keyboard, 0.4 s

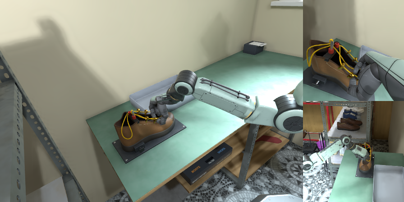R -43 527 636, -22 97 -12, -46 1 89, 7, tips 22 38 129, 24 75 131, 8 52 89, -13 48 79. Base. Camera 622, -7 55 84, 99 13 0

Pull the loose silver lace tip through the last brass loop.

> r1 w1 x6 thumb 0 4 0 index 1 -6 0
